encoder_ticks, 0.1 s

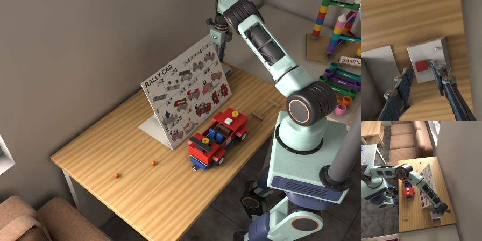R joints 38 68 -37 62 40 62 -53, 393 -531 91, 0 0 -100, -37 -93 0, 40. Torso joints 407. Base. Camera 192 845 1138, 18 -66 -73, -96 -28 1
2479,2818,1626,2754,2499,2751,1442,40,407,0,0,2048

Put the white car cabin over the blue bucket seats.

2481,2827,1630,2751,2501,2744,1442,40,407,0,0,2048
